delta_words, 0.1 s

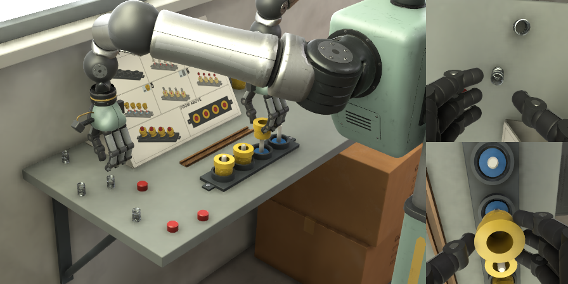R 151 836 1597, 3 100 -3, 74 -5 -67, 45, tips 0 -29 144, 23 25 146, 0 33 147, -23 25 146. L -219 863 1441, 4 100 -4, -74 6 67, 31, tips 0 25 145, 23 -23 146, 0 -23 147, -23 -23 147. Base. Camera 942, 1 49 87, 100 -3 0

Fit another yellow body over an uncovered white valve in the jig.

R right 1 down 22 close 14t500509498i500499500m500488498r500499499 L right 0 close 1t500500500i500500500m500500500r500500500 B500500500
